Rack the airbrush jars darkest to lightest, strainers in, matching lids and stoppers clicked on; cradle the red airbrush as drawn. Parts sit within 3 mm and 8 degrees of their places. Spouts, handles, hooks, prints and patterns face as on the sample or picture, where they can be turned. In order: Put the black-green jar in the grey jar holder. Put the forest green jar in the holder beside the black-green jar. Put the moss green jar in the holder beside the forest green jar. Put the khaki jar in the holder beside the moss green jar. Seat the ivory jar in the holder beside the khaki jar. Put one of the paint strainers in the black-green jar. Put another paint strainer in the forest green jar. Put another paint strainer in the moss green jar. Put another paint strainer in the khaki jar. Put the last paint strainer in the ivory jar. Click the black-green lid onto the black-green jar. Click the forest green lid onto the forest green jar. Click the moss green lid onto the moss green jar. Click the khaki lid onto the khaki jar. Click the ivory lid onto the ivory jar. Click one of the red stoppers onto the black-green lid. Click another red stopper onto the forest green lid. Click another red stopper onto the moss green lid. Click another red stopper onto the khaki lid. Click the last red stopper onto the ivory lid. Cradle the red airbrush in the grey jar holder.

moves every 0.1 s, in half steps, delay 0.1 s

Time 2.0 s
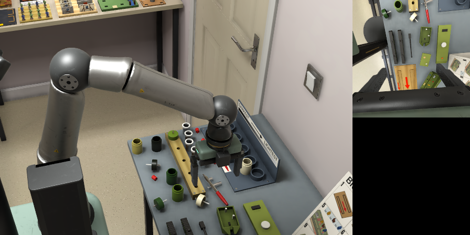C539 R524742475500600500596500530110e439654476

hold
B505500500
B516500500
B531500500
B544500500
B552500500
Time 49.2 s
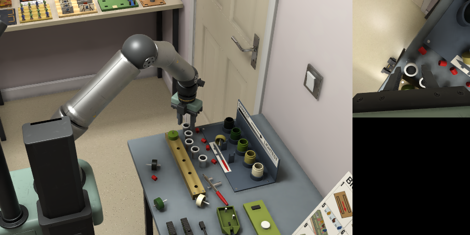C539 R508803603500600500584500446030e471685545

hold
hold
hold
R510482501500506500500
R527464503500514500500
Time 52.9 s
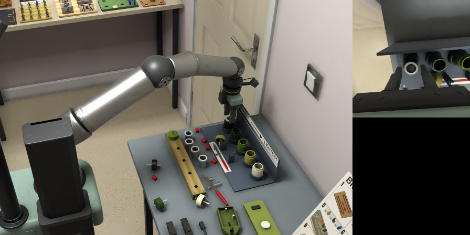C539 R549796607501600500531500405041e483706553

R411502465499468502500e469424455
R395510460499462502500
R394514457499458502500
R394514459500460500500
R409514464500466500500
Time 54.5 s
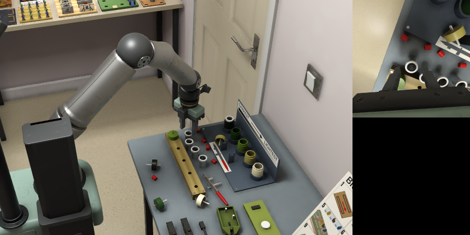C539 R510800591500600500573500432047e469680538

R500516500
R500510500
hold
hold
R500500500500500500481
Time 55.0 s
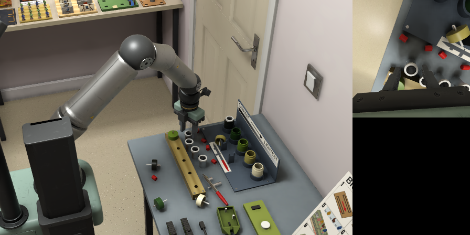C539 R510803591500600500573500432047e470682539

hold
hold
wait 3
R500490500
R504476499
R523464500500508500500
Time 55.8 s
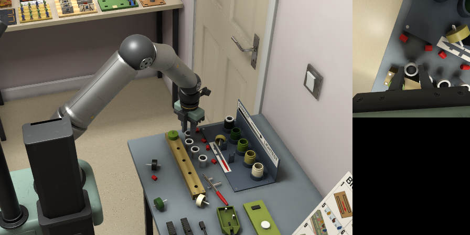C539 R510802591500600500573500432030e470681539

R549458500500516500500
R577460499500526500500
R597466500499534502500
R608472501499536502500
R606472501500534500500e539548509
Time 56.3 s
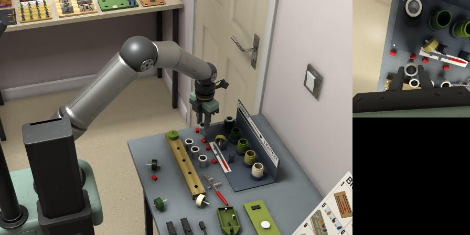C539 R527792591500600500559500419030e472683538

R606470501501536498500e540554512
R602476499501534498500e538558518
R571494501501524498500e528550516
R538510500501512498500
R515508501
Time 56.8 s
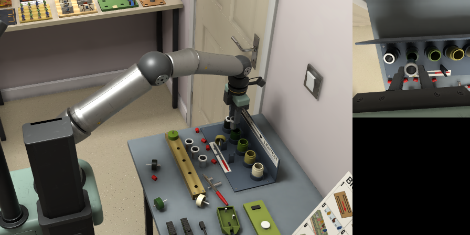C539 R553786591500600500532501405030e482698542

R504502499
hold
hold
R500510500500502500500
R499518502
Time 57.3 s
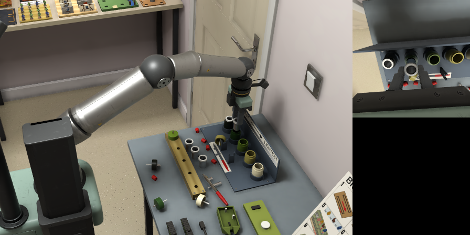C539 R555787591500600501530501405030e483700543

R499526502
R500528500
R501530498
R500530500
R500526500
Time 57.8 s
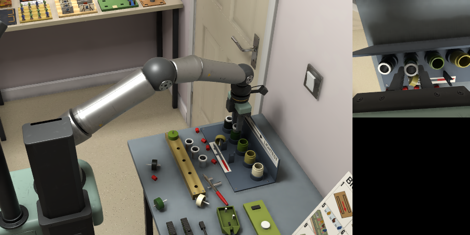C539 R555795591500600501530501404030e485703543

R500518500
hold
hold
hold
R500500500500500500511
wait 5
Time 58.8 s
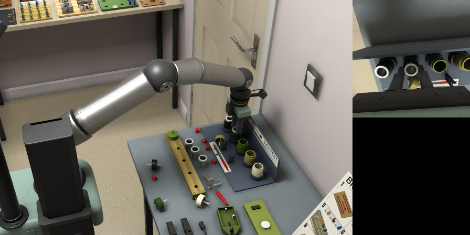C539 R555798591500600501530501404030e486705544

hold
hold
R497494501
R496484501
R479480495500510500500
R451486487500524500500
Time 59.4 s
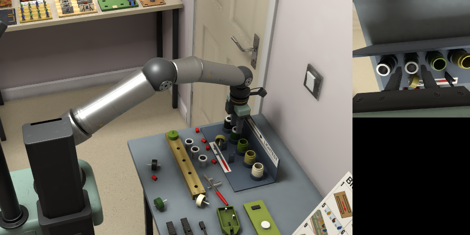C539 R554796591500600501529501404041e485703544

R426496481500534500506
R411506476499540502500e456432487
R404510473499542502500e453436490
R404512473500544500500e449440495
R403512475500544500500e449448501
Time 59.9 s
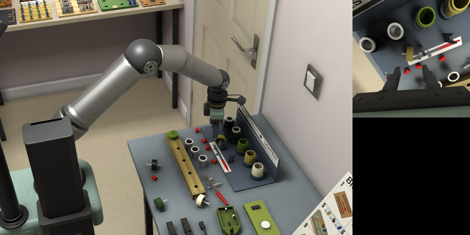C539 R531796585500600501493501400047e474686541

R407512476499542502500e450456504
R422510481499534502500e461466503
R445506487499524502500e474478502
R471504492499512502500
hold
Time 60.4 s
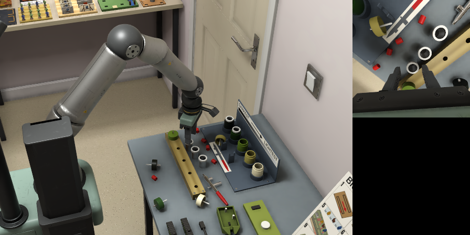C539 R511799580500600500462501407047e462675541

R498500499
R500500500500500500500
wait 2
R500504500
R500508500
R500514500
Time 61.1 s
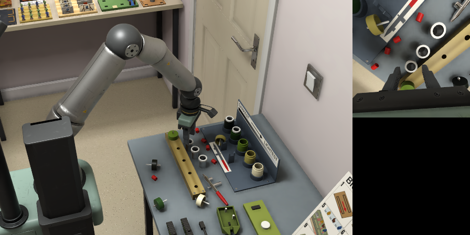C539 R510799579500600500462500408047e461675541

R500518500
R502516501
R502510501
hold
hold
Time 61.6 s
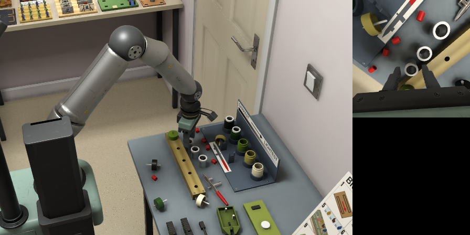C539 R511803580500600500462500408047e463677543

R498500499500500500481
hold
hold
hold
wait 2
R502490501
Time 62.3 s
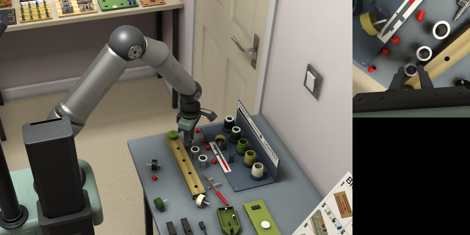C539 R510803579500600500462500408030e463677543

R502476501
R506460500500498500500
R517450500500494500500
R535452495500486500500
R557458494500476500500
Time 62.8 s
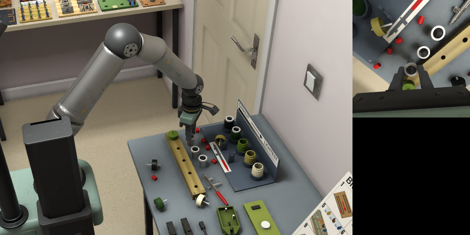C539 R512795580500600500464500407030e460673540

R579468493499468502500
R596478493500462500500e551538482
R610486489500456500500e562550481
R614488489500454500500e564560486
R615488491500454500500e563568490
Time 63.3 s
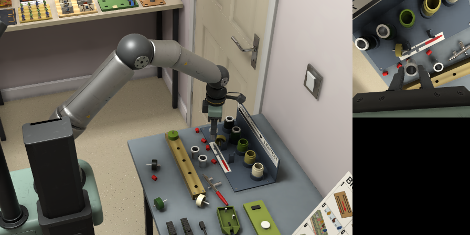C539 R535787577499600500496500400030e471681536

R609490491501456498500e559574495
R579504493501468498500
R544516496501482498500
R517512500501492498500
hold
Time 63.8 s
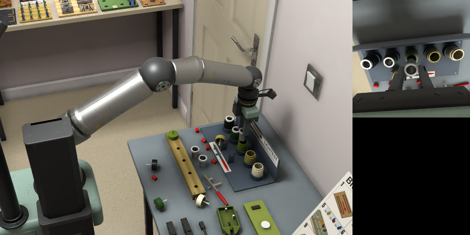C539 R559787575499600500529500404030e484698535

hold
hold
hold
R500508500
R500518500
R500526500
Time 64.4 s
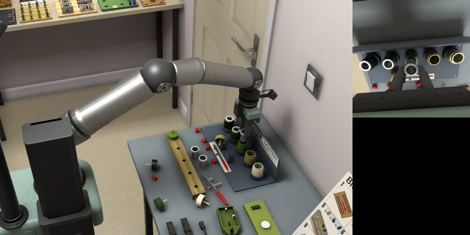C539 R560788575500600500530500405030e485699535

R500530500
R500532500
R500530500
R500524500
R500518500
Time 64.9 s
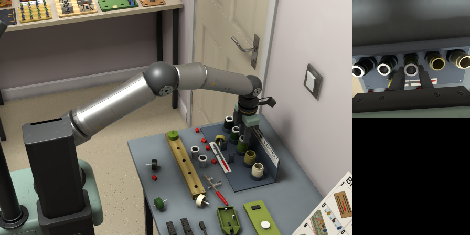C539 R560796575500600500530500405030e487702535

hold
hold
hold
R500500500499500502511
hold
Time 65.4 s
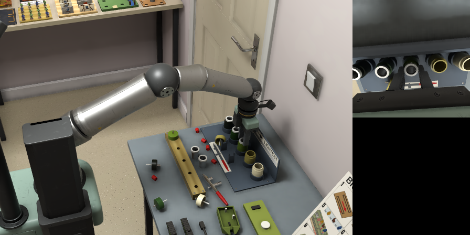C539 R560798575500600500530500405030e487703536

R500502500500500500500
R500500500
R498492499
R492478499500502500500
R468478495500508500506
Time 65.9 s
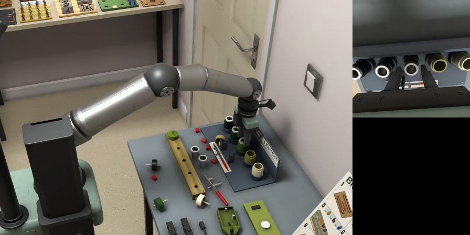C539 R559797575499600500530500404041e487703536

R429490490500516500500
R401502487500522500500e450424485
R386510486500526500500e445426487
R383514483500526500500e444432496
R383514483499526502500e444440502
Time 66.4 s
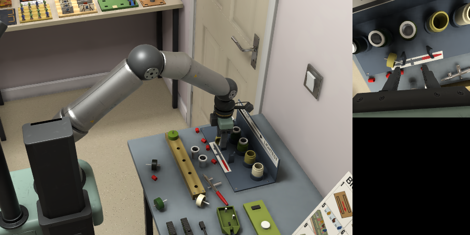C539 R536796572500600500511500401047e476686533

R399514486499522502500e453456503
R427510490499516502500e465472503
R460504494500510500500e480484502
R484502497
R496502499
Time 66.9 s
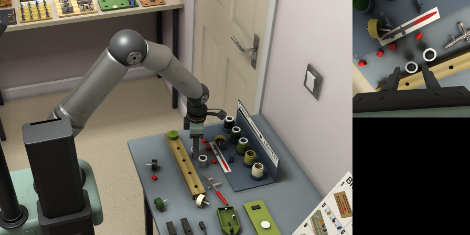C539 R516799569501600500495500400047e464675533

hold
hold
hold
R500504500
R500508500
R500514500
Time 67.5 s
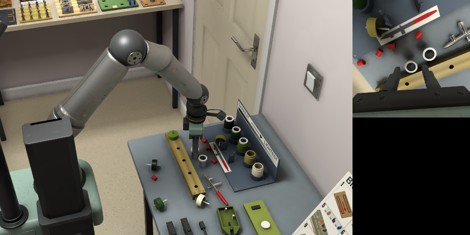C539 R516800569500600500495500400047e465675533

R500518500
R502516501
R500510500
R499504502
hold
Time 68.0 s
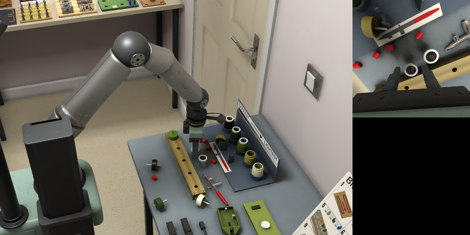C539 R516803569500600500495500400047e466677535

R500500500
R500500500499500502481
R500500500
hold
hold
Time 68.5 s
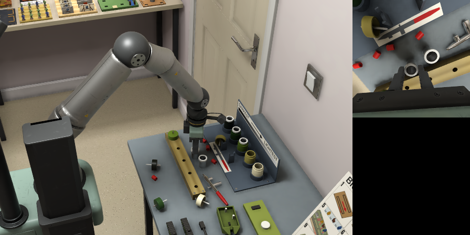C539 R516803569499600500495500400030e467677535

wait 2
R500488500
R505474498
R527462495501494498500
R555456489500488500500
R582456484500484500500
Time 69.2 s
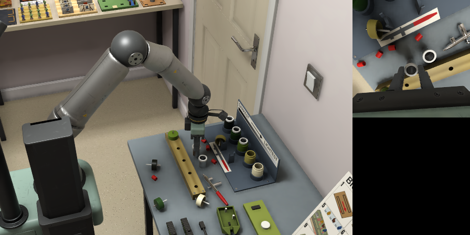C539 R518798569500600500497500400030e465675533

R600462482500480500500
R608466480500478500500e548542478
R609466478500478500500e550548479
R607466478500478500500e550554485
R602472480500480500500
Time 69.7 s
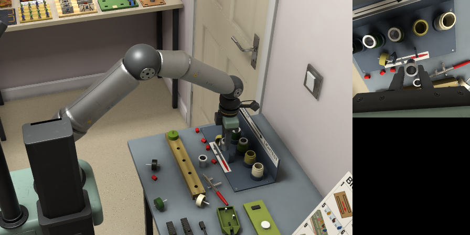C539 R545787564499600500516500401030e475684528

R584490485500484500500
R559506489499488497500
R532516494499494497500
R511520499
R502514501
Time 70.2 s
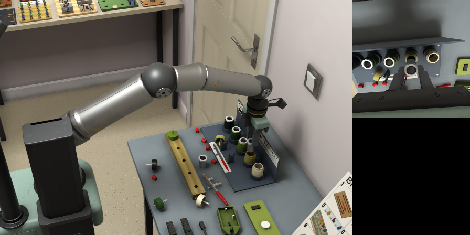C539 R565785560499600499529500404030e486698527

hold
hold
R500508500
R500518500
R500526500
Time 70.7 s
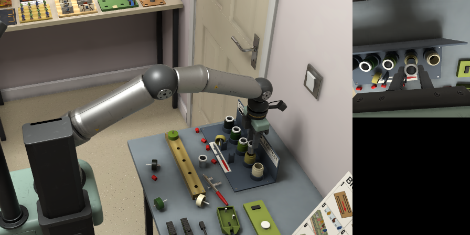C539 R565788560500600499529500404030e486699528

R500530500
R500532500
R500530500
R500524500
R500516500
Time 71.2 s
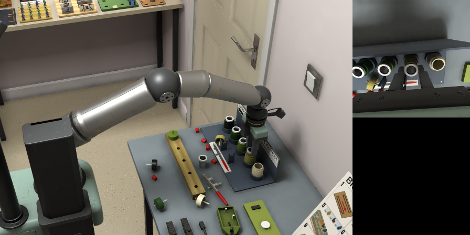C539 R565795560499600499529500404030e488702528

R500508500
hold
hold
R500500500500498500511
hold
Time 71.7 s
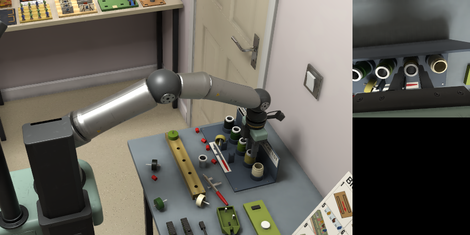C539 R565798560500600499529500404030e489703528

hold
hold
R498498499
R494488500
R485478499500500500506
R452484498
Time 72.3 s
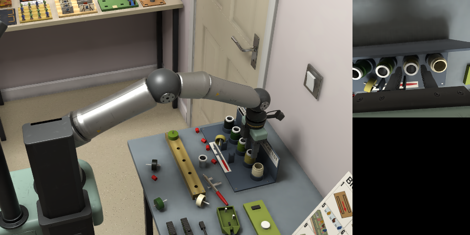C539 R564797560500600499530500405041e488702528

R417496497e458430479
R394506495
R387512495
R385514496
R392514494
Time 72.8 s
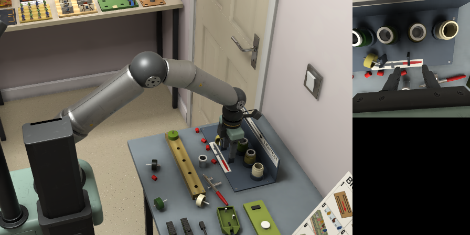C539 R542797559500600499530499405047e477685525

R417512495
R446508496
R475504500
R492500499
R500500500
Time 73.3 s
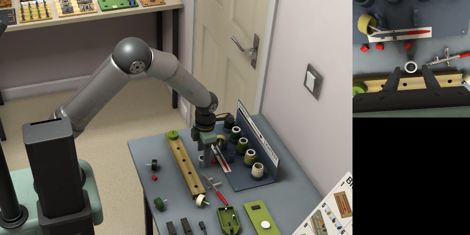C539 R522799558500600499530499405047e468676525

hold
hold
R500504500
R500508500
R500514500
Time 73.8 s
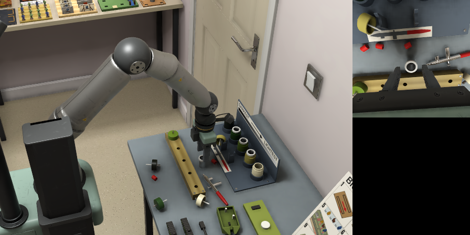C539 R522800558500600499530500405047e468676525

R500518500
R500516500e508508494
R500510500
R500504500
hold
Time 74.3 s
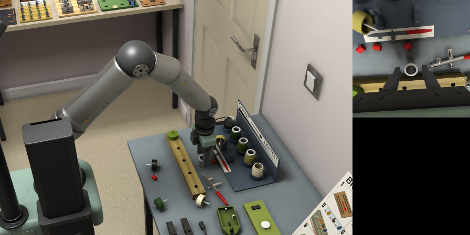C539 R522803558500600499530500405047e470678525

R500500500501502498481
hold
hold
hold
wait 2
R509484499
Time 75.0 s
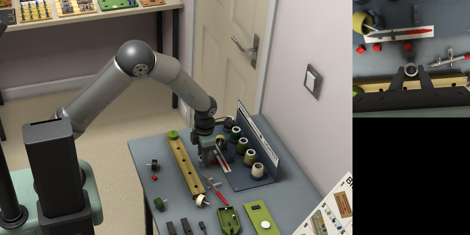C539 R522803558500600500529500404030e470678525

R521470495
R552464484
R581466475
R595470471
R596470472
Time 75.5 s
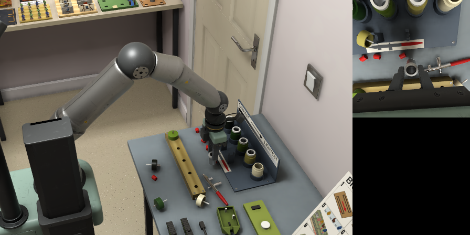C539 R533796555500600500529500404030e471679523

R598468473
R598468473e541548485
R596470472
R589476474
R563492482
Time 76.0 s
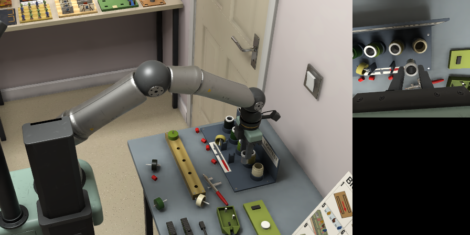C539 R560787547500600500529500404030e483692519

R533508490
R511510498
hold
R500500500
hold
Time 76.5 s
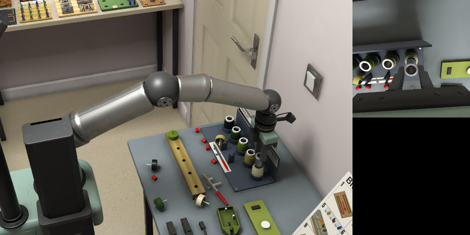C539 R569787544500600500529500404030e487699520

hold
R500508500
R500518500
R500526500
R500530500
R500532500
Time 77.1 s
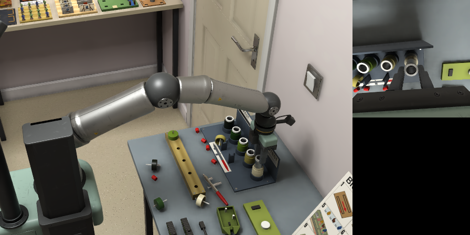C539 R569791544500600500529500404030e488700520

R500530500
R500524500
R500518500
hold
R500502500
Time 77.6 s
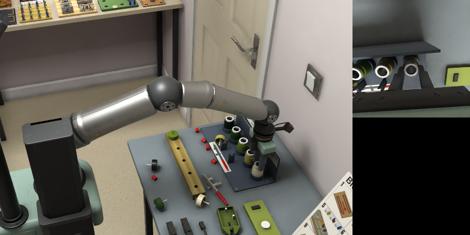C539 R569798544500600500529500404030e490704520

hold
hold
R500500500500498500511
hold
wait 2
R498492499499502502500
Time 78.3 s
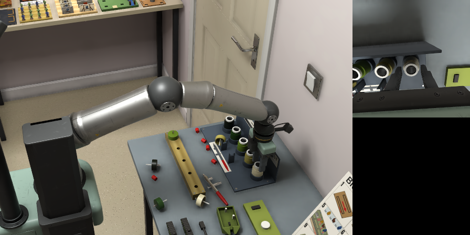C539 R569798544500600500530500405041e490704520

R494478500
R472462503498504506500
R436454507497508516500
R408452510494510523509e466446499
R393452510493512525500e463444498
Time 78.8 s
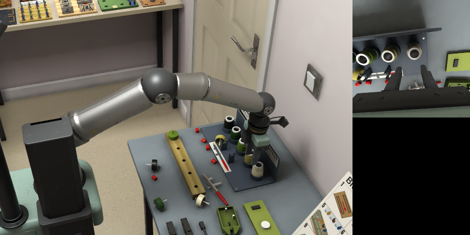C539 R559790545492600498526500403041e486697521

R389452510495514528500e460446499
R385452513496514530500e460450501
R385452513496514530500e460452501
R385450513496514530500e458456498
R387450514497514528500e457458496
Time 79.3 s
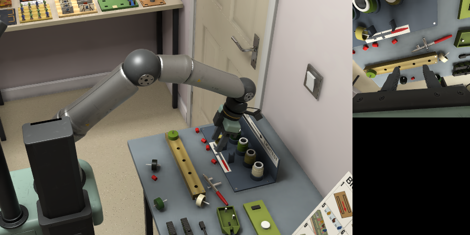C539 R528776548466594496513500401050e475682520

R387452514498514529500
R385450513498514531500
R387450514500514532500
R389450515500514530500
R391450515501514528500
